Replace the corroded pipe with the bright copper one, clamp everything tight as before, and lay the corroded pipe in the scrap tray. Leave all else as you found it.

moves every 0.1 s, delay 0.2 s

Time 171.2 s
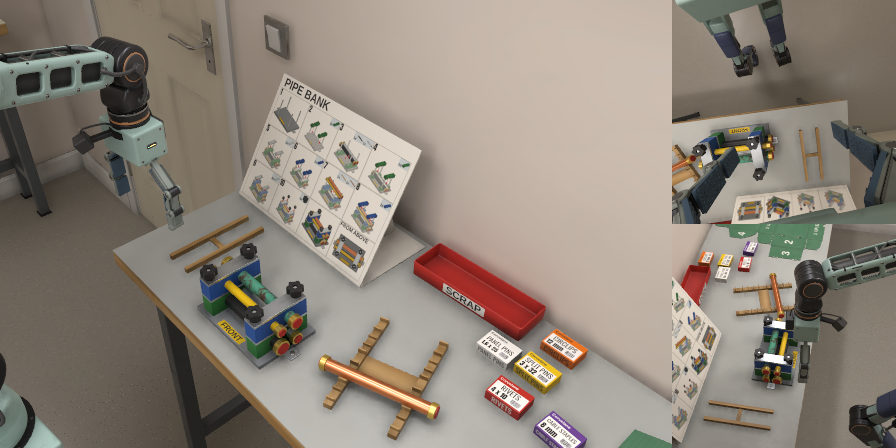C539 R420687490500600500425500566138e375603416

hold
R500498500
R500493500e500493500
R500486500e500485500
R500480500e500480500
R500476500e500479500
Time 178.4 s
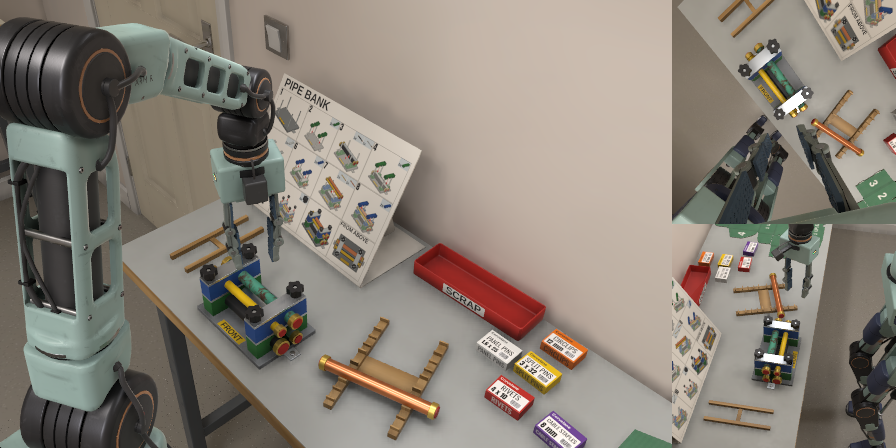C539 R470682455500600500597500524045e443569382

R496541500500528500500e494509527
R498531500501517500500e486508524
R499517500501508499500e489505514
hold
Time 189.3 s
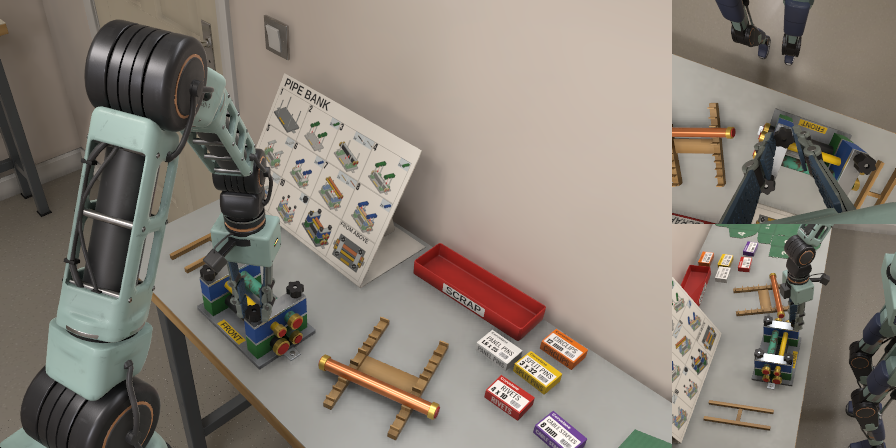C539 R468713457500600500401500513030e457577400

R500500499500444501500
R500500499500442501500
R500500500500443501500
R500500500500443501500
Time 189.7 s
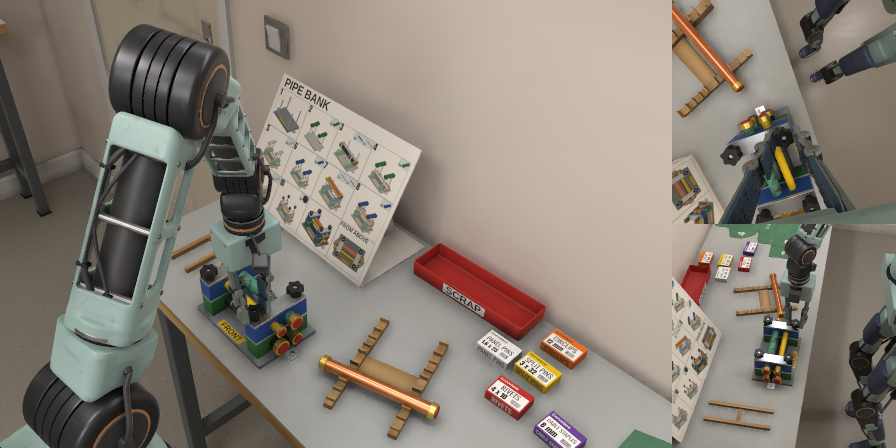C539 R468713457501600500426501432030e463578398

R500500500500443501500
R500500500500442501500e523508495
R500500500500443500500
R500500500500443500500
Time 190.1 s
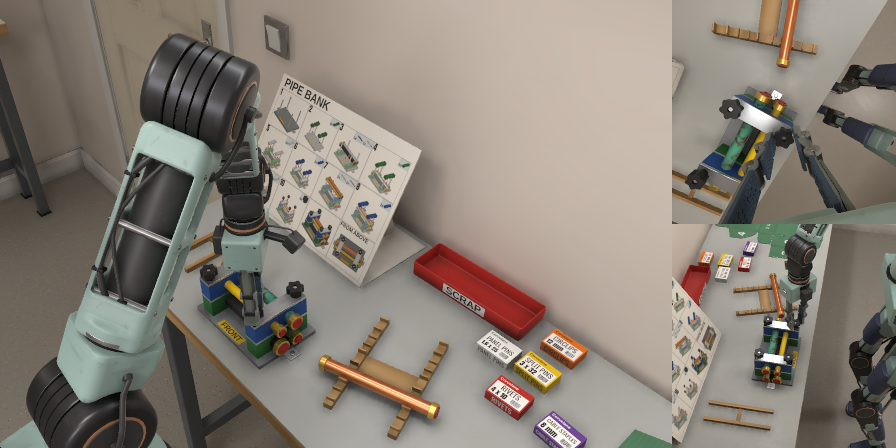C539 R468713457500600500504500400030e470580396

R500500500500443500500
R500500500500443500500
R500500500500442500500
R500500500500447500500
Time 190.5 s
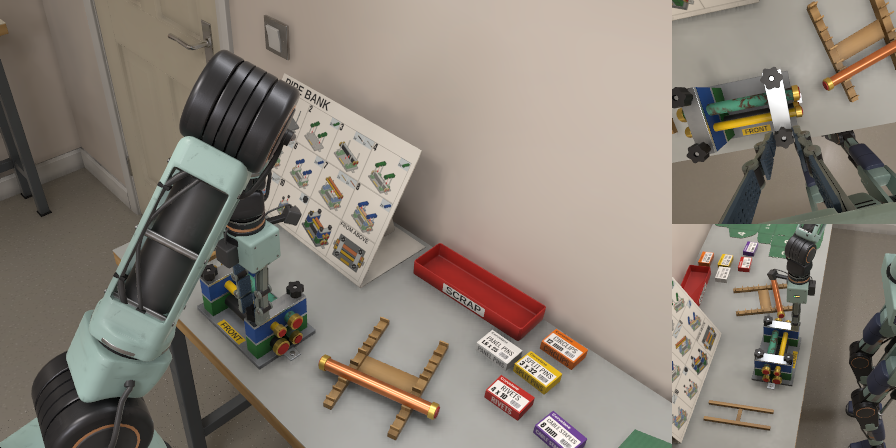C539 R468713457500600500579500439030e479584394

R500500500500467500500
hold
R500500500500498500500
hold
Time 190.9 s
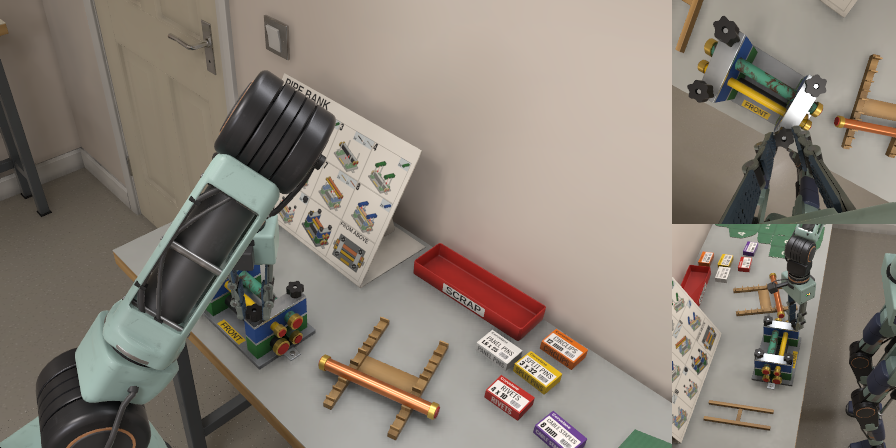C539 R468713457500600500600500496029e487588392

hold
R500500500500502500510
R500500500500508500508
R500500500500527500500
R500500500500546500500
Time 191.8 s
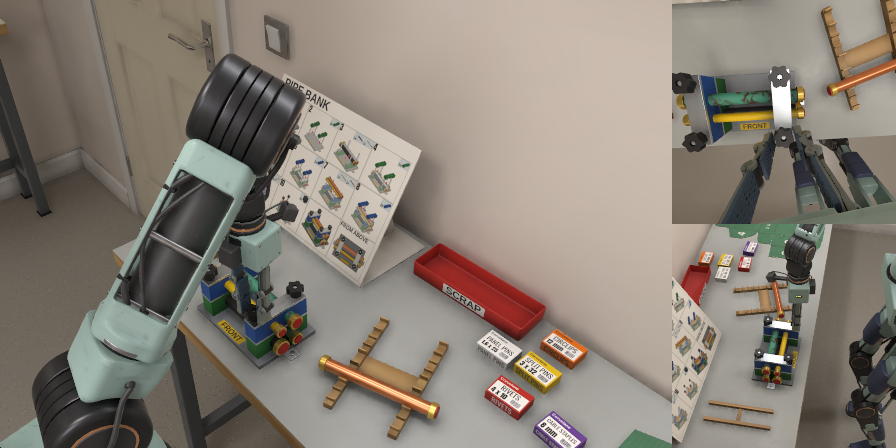C539 R468713457500600500573500432036e481584394

R500500500500558500500
R500500500500557499500
R500500500499556499500
R500500500499557500500
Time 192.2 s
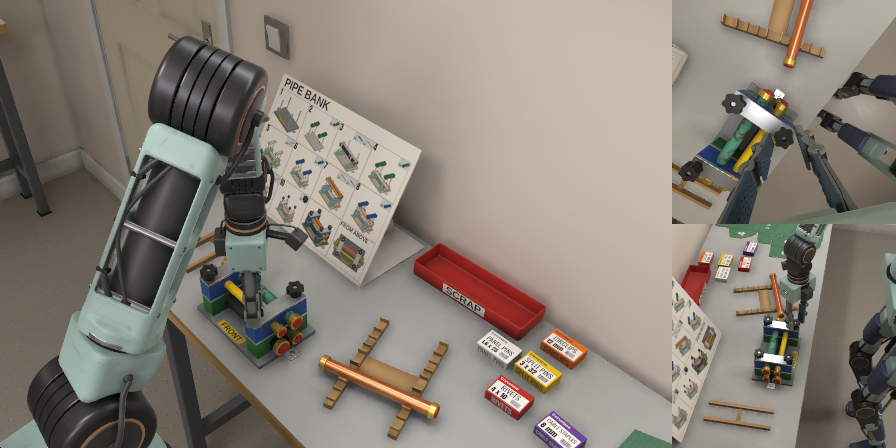C539 R468713457500600500494500400038e472581396

R500500500500558500500
R500500500500557500500
R500499500500557500500
R500499500500557499500
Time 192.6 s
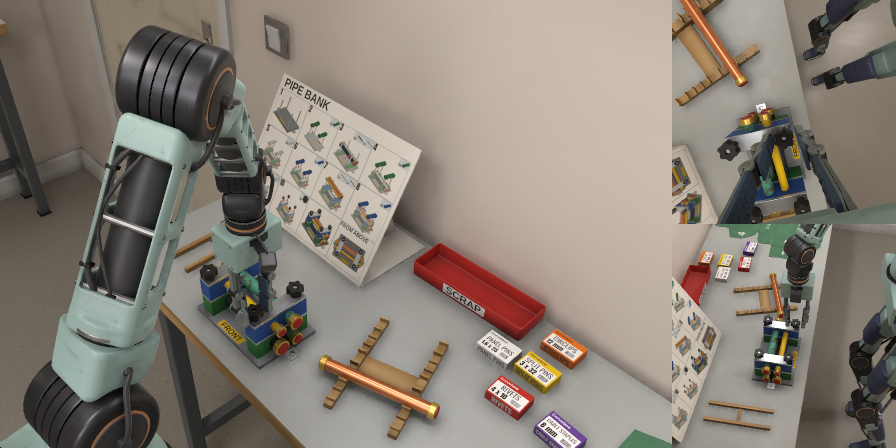C539 R468713457500600500420500440038e464579398

R500500500499557499500
R500500500499557500500
R500500500500557500500
R500500500500557500500
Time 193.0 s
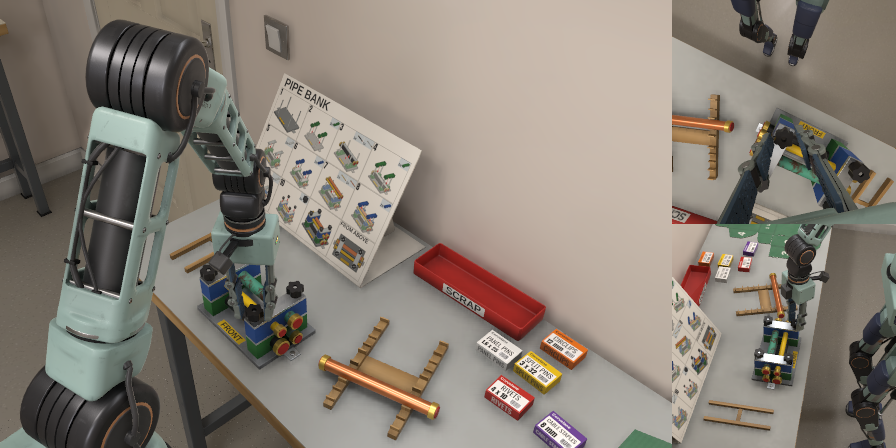C539 R468713457500600500403500522038e457577400

R500500500500557500500
R500500500500556500500
R500500500499557500500
R500500500499557499500
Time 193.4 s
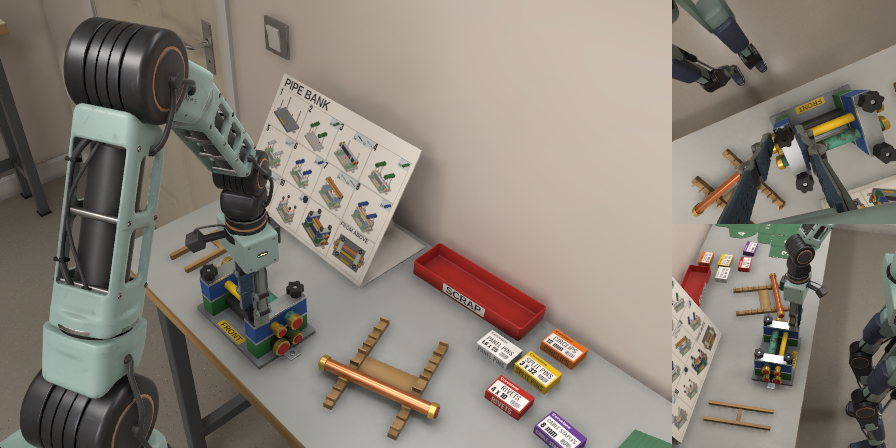C539 R468713457500600500454500589038e452577401

R500500500499557499500
R500500500500558500500
R500500500500557500500
R500500500500557499500e490501503
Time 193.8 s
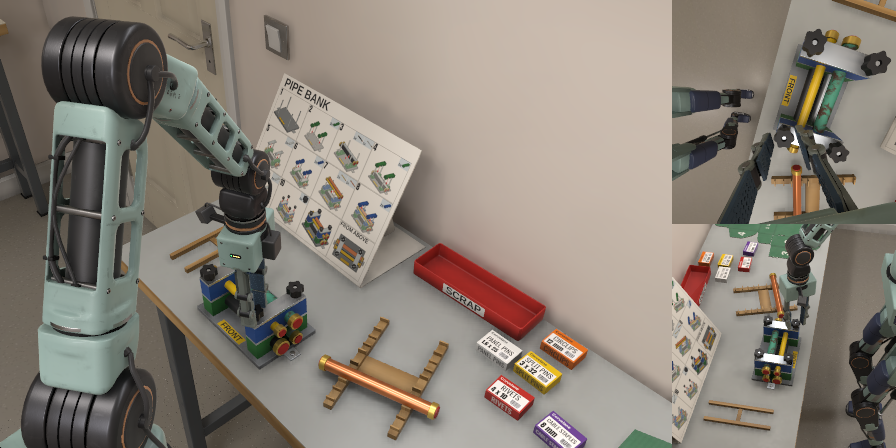C539 R468713457500600500538500592038e446577403

R500500500500558499500
R500500500500557500500
R500500500499557500500
R500500500499553499500
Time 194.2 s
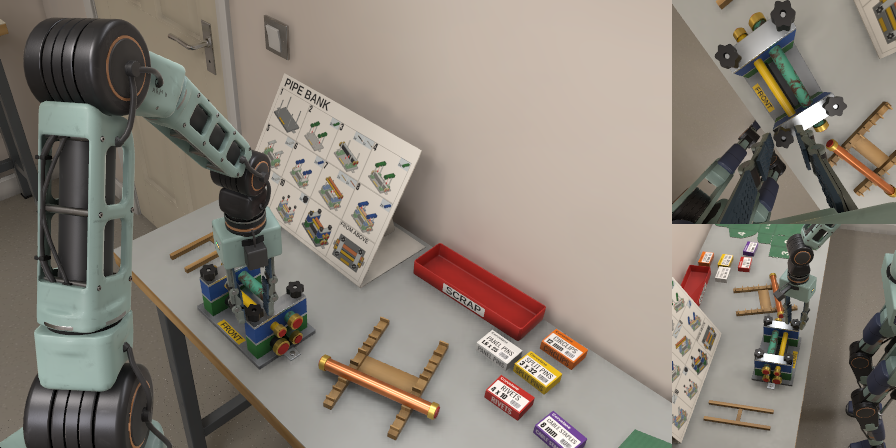C539 R468713457500600500595500530038e442577405

R500500500500533499500
hold
hold
R500500500500500500500
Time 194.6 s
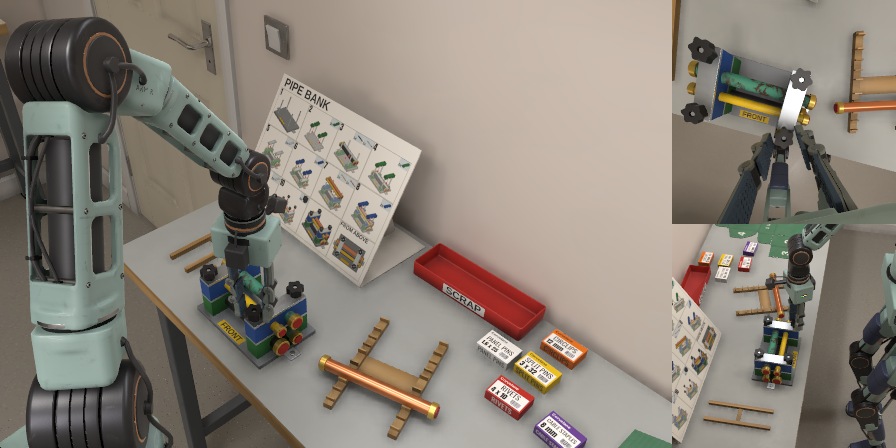C539 R468713457500600500595500469038e436578407

hold
R500500500500499500483
R500500500500497500500
R500500500500493500500
R500500500500474500500
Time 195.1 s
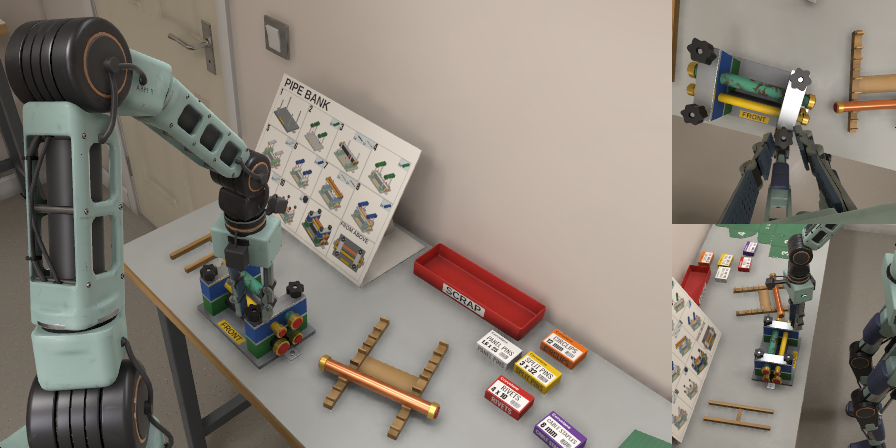C539 R468713457500600500595500469035e436578407

R500500500500453500500
R500500500500445501500
R500500500500444501500
R500500500500443501500
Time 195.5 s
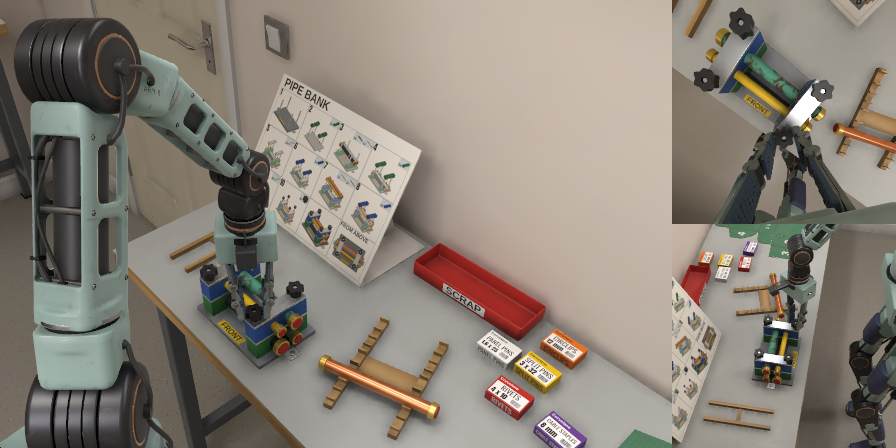C539 R468713457500600500600500509029e439578406

R500500500500443501500
R500500500500442501500
R500500500500443501500
R500500500500444501500
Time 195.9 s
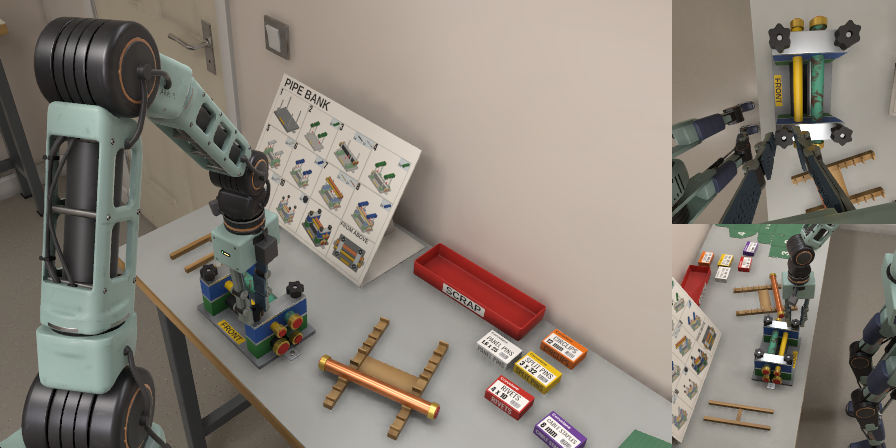C539 R468713457501600500558500581029e444577404

R500500500500443501500
R500501500500443501500
R500501500500443501500
R500501500500443501500
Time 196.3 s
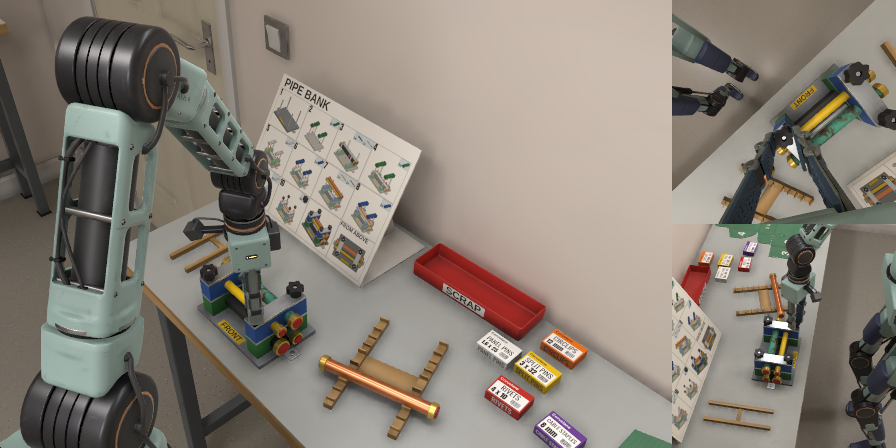C539 R468713457500600500465500594029e450577402

R500501500500443500500
R500501500500442500500
R500501500500442501500
R500501500500442501500
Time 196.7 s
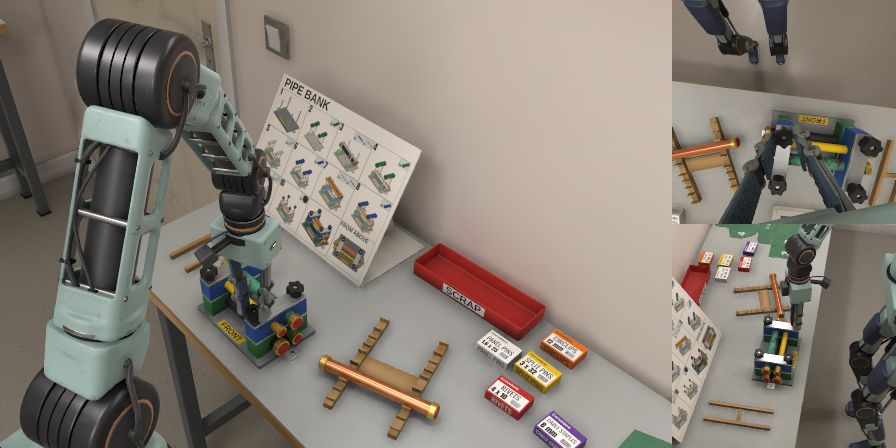C539 R468713457500600500410500544029e455577400

R500501500500443500500
R500501500500443501500
R500501500500443501500
R500501500500442500500
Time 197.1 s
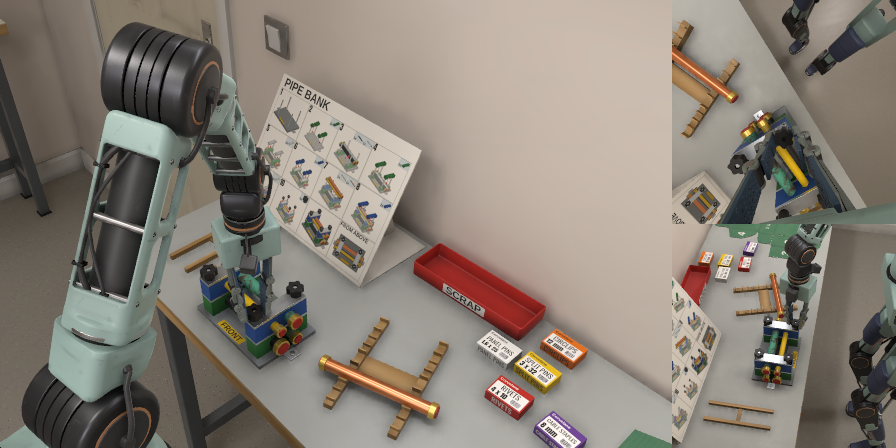C539 R468713457500600500413500450029e461578398

R500501500500442500500e521506494
R500501500500443501500
R500501500500443501500
R500501500500443500500
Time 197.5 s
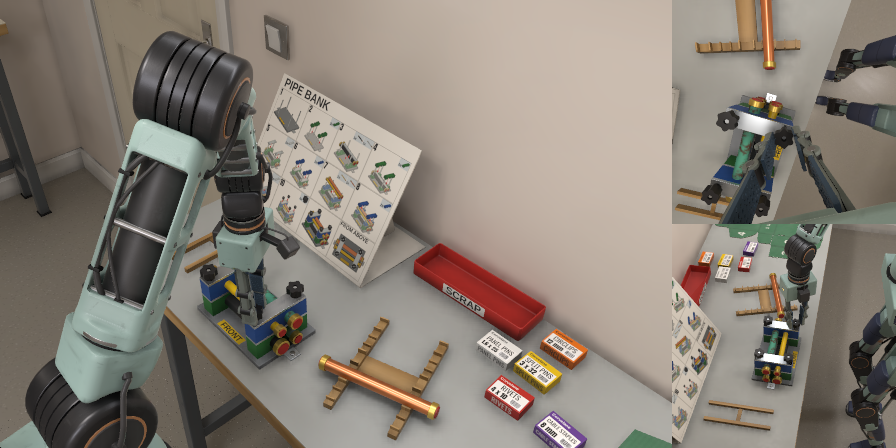C539 R468713457501600500472500404029e468580396

R500501500500443500500
R500501500500443501500
R500501500500443501500
R500501500500443501500
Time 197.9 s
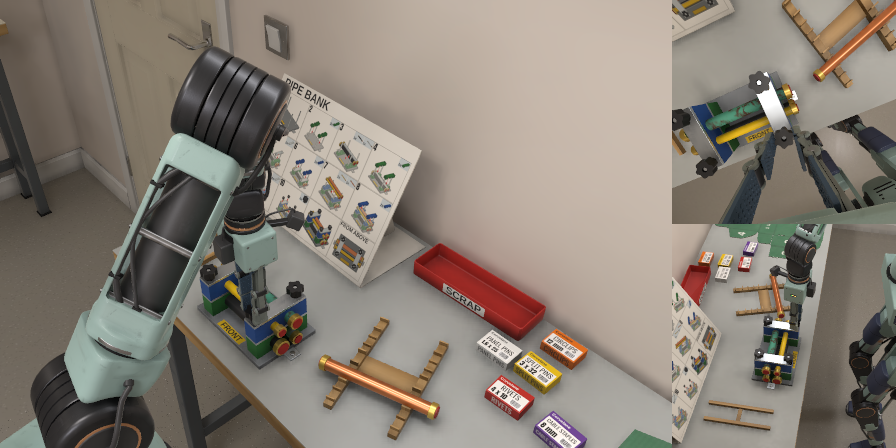C539 R468713457500600500564500424029e477583394

R500501500500446501500
R500501500500467501500
hold
hold
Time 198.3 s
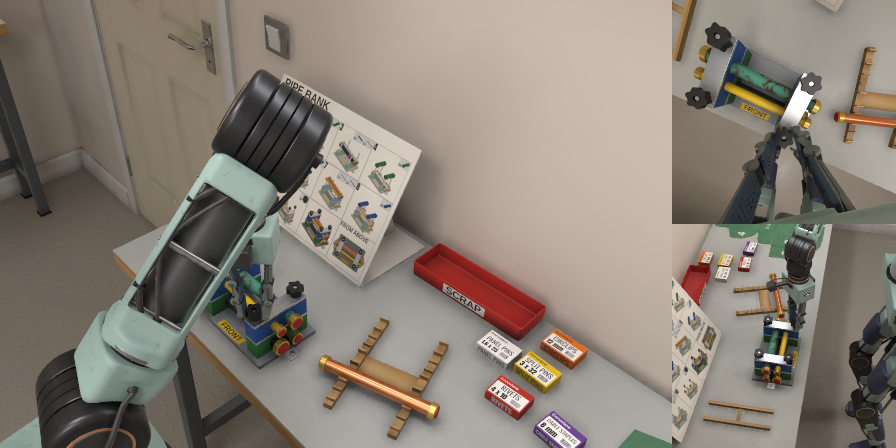C539 R468713457500600500600500493029e487588392

R500501500500500500500
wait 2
R500501500500502501510
R500501500500508500509
R500501500500527500500
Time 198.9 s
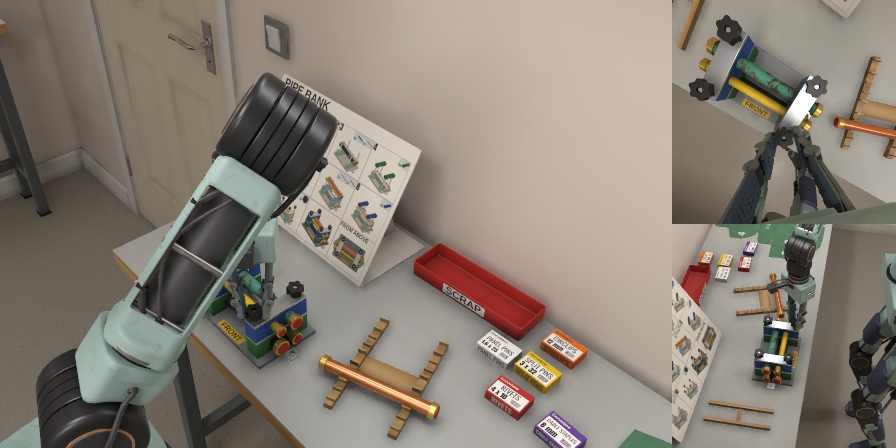C539 R468713457500600500600500497029e488588392

R500500500500547500500
R500500500500555500500
R500500500500556500500
R499499500500557500500
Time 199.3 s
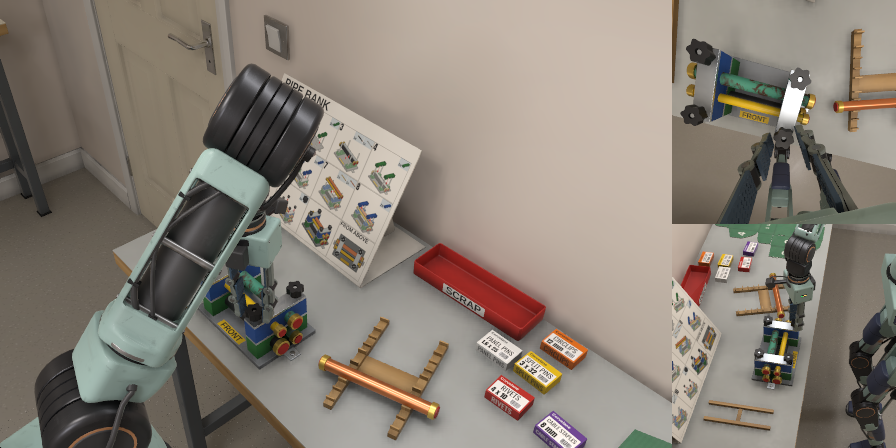C539 R468713457500600500595500468038e483586393

R500499500500557500500
R500500500500557500500
R500500500499557500500
R500500500499556500500
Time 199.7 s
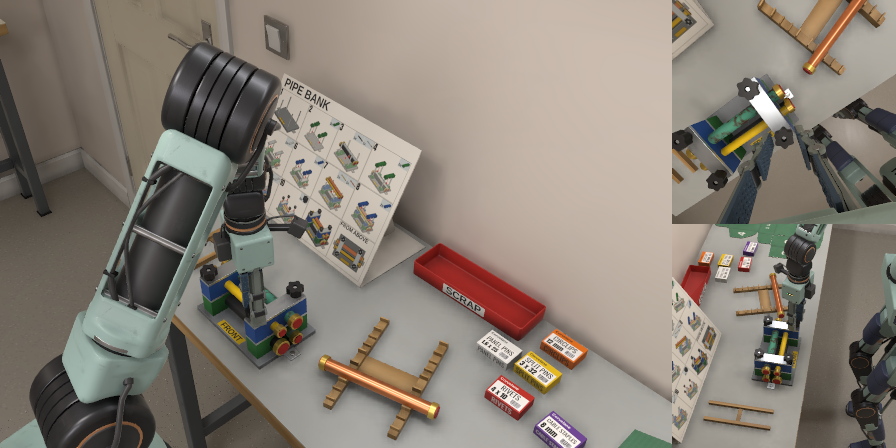C539 R468713457500600500527500404038e474581395

R500500500500557500500
R500500500500557499500
R500500500499557500500
R500500500499557500500
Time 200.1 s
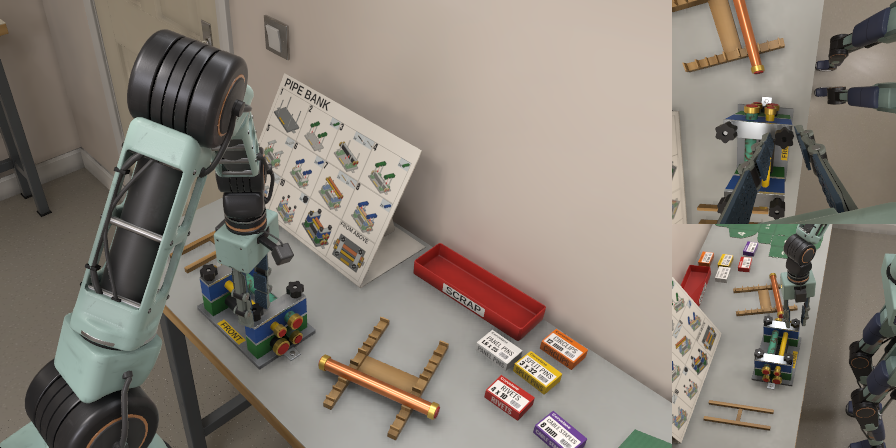C539 R468713457500600500444500417038e466579397

R500500500500556500500
R500500500500556499500
R500500500499557499500
R500500500499558500500
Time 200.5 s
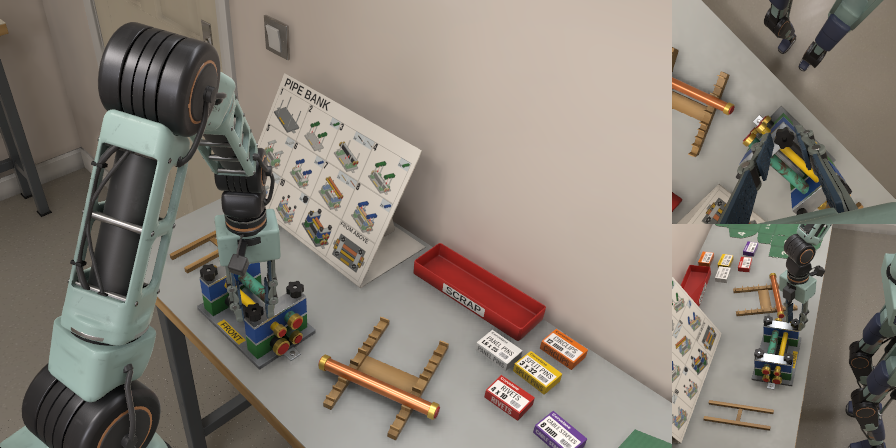C539 R468713457500600500401500490038e459578399

R500500500500557500500
R500499500500557500500
R500500500500557500500
R500500500500557499500
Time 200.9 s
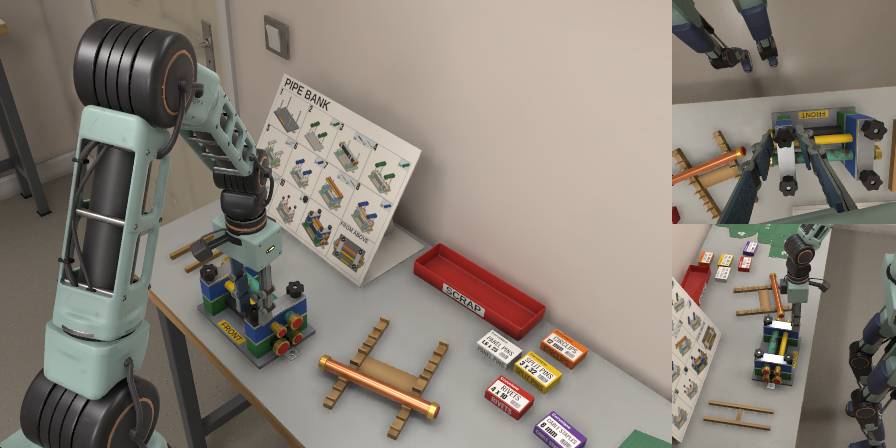C539 R468713457500600500428500569038e454577401

R500500500499557499500
R499500500499557500500
R500500500500557500500
R500500500500557499500
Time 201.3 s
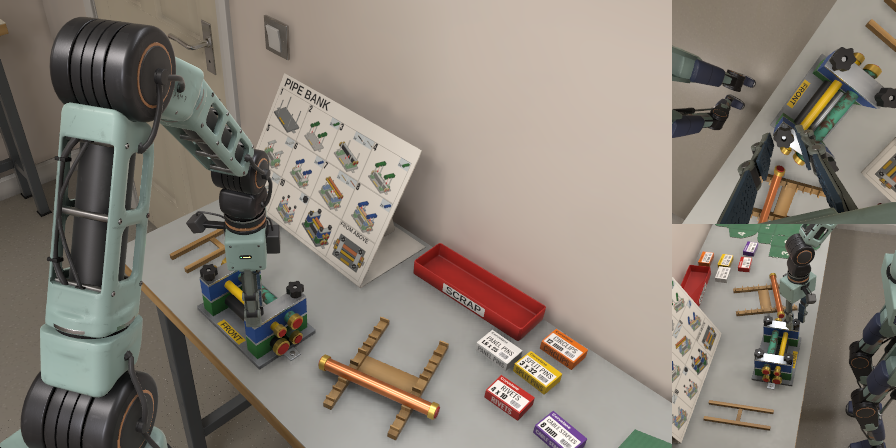C539 R468713457500600500506500600038e448577403

R500500500500557499500
R500500500500557500500
R500500500500557500500
R500500500499557499500
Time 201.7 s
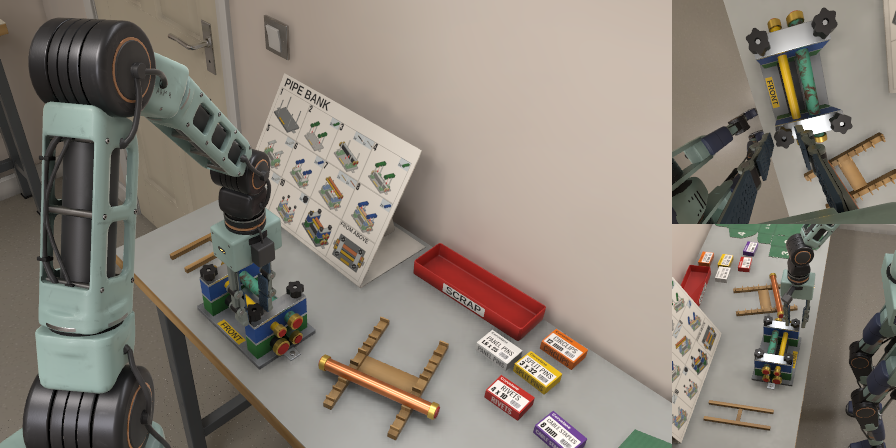C539 R468713457500600500581500559038e442577404

R500500500499554499500
R500500500500533500500
R500500499500511500500
hold
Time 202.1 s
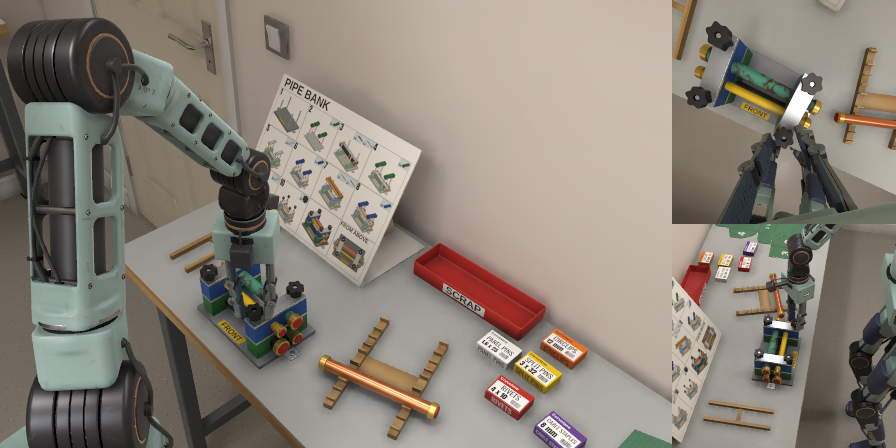C539 R468713457500600500598500479038e436578406

R500500500
R500500500500499500462
R500500500500498500500
R500500500500493500500
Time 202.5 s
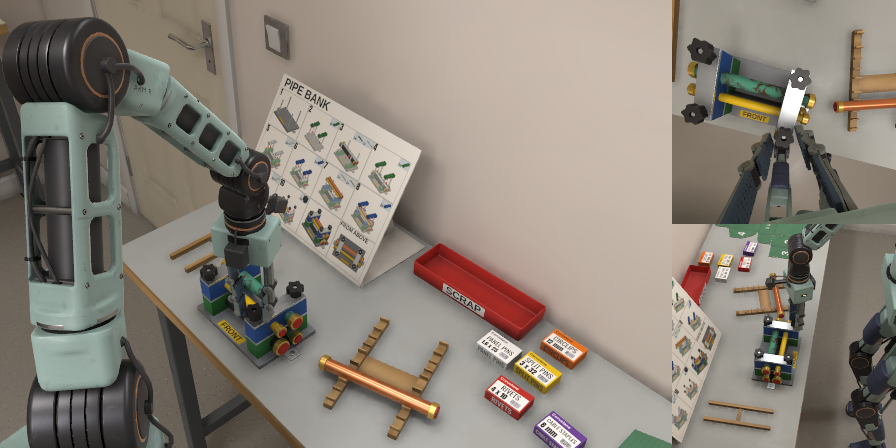C539 R468713457500600500595500469038e436578407

R500500500500473500500
R500500500500453500500
R500500500500445501500
R500500500500444501500
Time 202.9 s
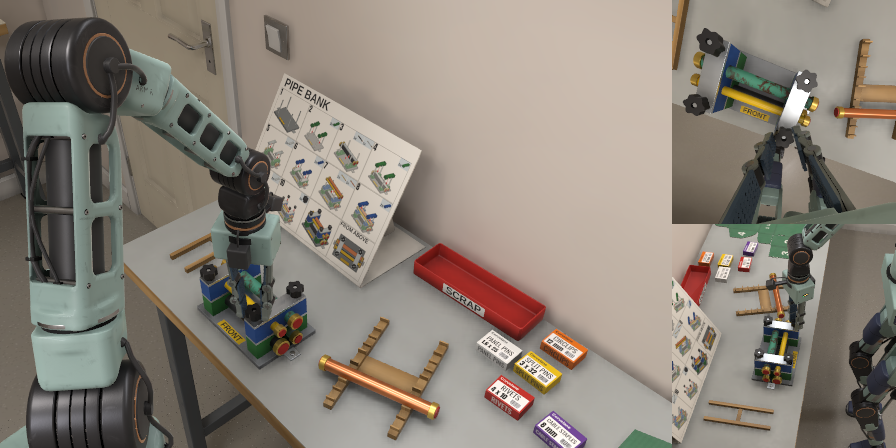C539 R468713457500600500599500488030e437578406

R500500500501442501500
R500500500500443501500
R500500500500442501500e517499496
R500500500500443501500
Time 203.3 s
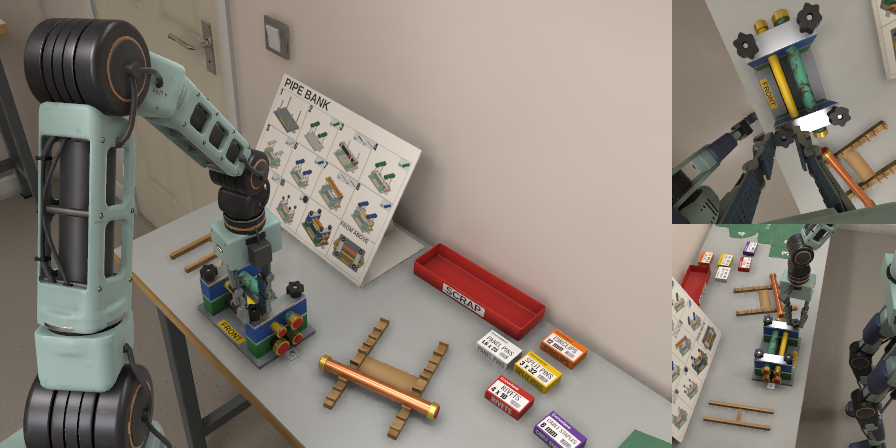C539 R468713457500600500575500567029e442577404

R500501500500443501500
R500501500500443501500
R500501500500443501500
R500501499500443501500
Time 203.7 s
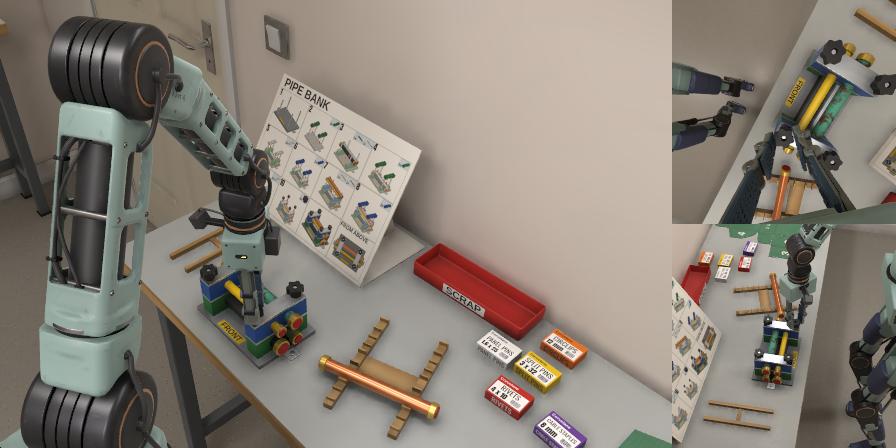C539 R468713457500600500497500600029e449577402

R500501499500443500500
R500501499500443500500
R500501499500443501500
R500501499500443501500
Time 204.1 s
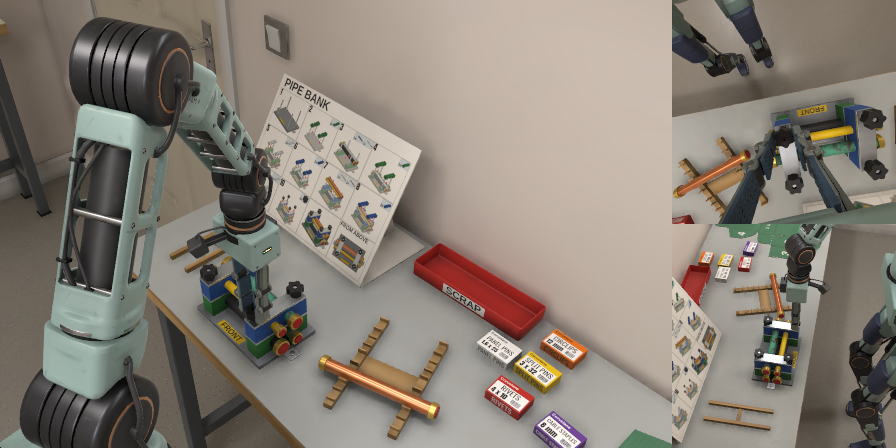C539 R468713457500600500429500570029e454577400

R500501499500443501500
R500501499500442501500
R500501499500443501500
R500501499500443501500
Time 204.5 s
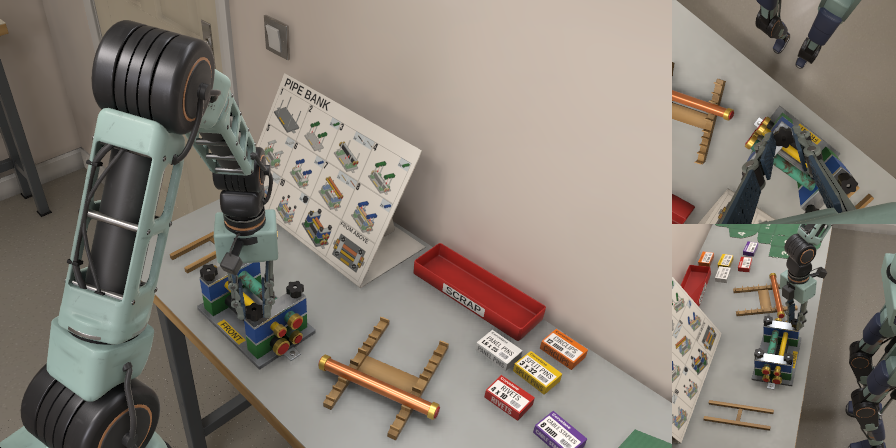C539 R468713457500600500402500480029e460577399

R500501499500443500500
R500501499500443500500
R501501499500443501500
R501501500500443500500
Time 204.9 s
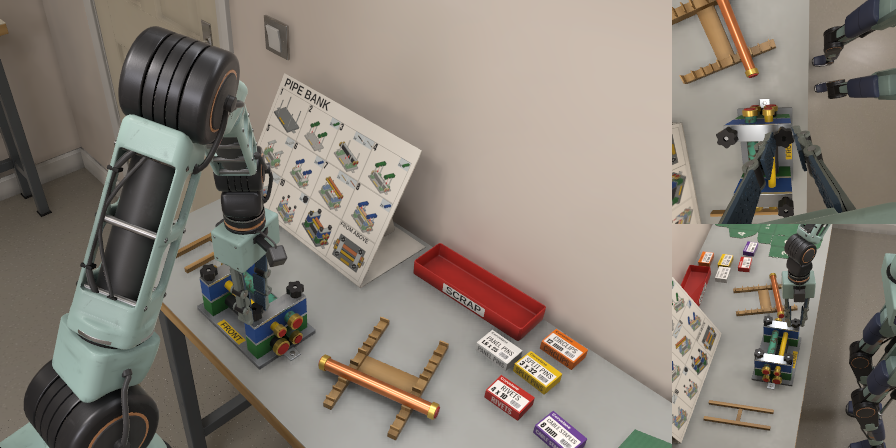C539 R467713457500600500453501412029e466579397

R501500500500443500500
R501500500500443500500e523509494
R501499500500443500500
R501499500500444500500
